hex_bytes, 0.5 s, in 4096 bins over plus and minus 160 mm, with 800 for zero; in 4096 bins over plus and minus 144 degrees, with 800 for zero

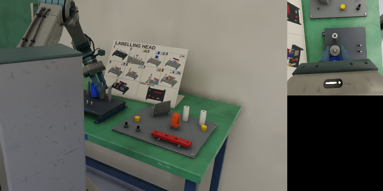R -168 410 1135, 45 86 -22, -44 0 -90, 33. Base. Camera 497, 2 36 93, 100 -5 0

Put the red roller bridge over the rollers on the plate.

8657FF75280080080094A800800800
